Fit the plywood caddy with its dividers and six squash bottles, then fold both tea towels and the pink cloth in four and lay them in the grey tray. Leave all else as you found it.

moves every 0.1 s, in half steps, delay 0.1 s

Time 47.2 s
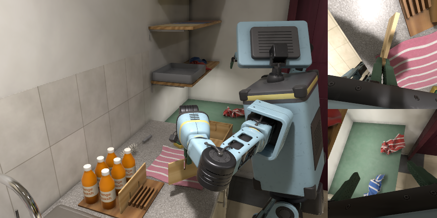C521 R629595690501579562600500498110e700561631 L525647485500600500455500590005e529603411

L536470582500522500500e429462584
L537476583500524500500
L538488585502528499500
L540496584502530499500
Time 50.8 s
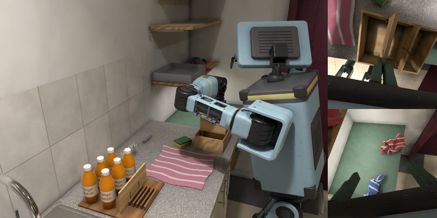C521 R629595690501579562600500498110e700561631 L572647582501600501545499590005e523592522

L500512500
L497514500
L497514500
L497510500497500497500
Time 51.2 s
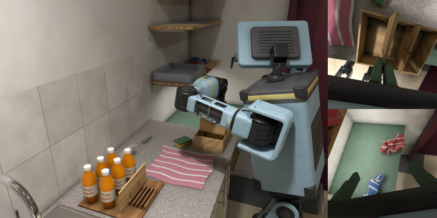C521 R629595690501579562600500498110e700561631 L572649582500600501545499589005e523593522

hold
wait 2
L499502498
L502498499
L502494499
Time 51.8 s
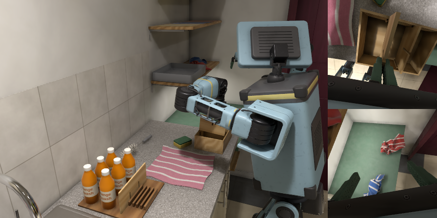C521 R629595690501579562600500498110e700562632 L572649582500600501545499589005e523593522

L502494499
L502494499
hold
hold
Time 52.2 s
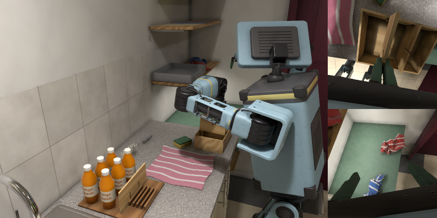C521 R629595690501579562600500498110e700561631 L573648582501600500545499590005e523592522

hold
L504500499
L506500498
L506500498
L503500497499500498500
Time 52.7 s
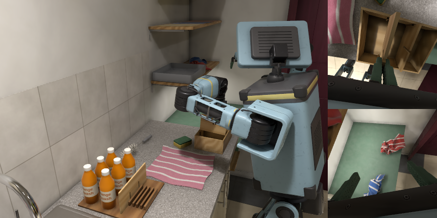C521 R629595690501579562600500498110e700561631 L573648582501600500544499590005e523592522

L500500500497500497500
L497502500499500496500
L496504501499500496500
L497506503498500494500
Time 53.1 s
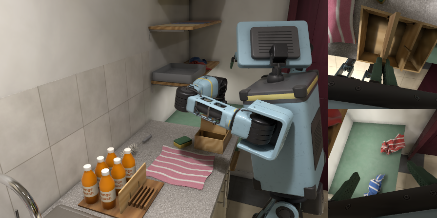C521 R629595690501579562600500498110e700561631 L573648582503600499545499590005e523593522

L498506501
L498506501499500498500
L500506500
L500506500
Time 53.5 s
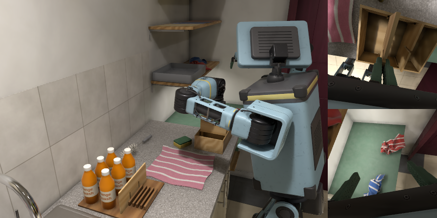C521 R629595690501579562600500498110e700561631 L573649582506600498544499590005e522595522

hold
hold
hold
L500502500e500494500
L500506500
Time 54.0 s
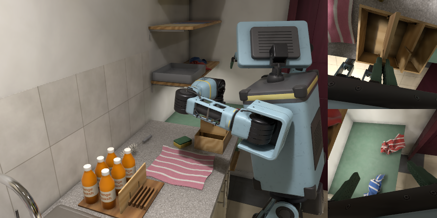C521 R629595690501579562600500498110e700562631 L573650582506600498545499590005e522595522

L500508500
L500508500
L500508500
L500506500
